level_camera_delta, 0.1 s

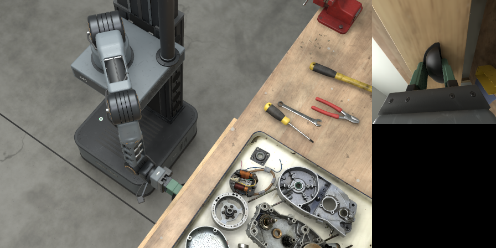R -9 1697 565, 82 0 -58, 0 100 0, 33. Camera 2466, 1 90 44, 100 -1 0

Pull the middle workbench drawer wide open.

R497500502500500500467
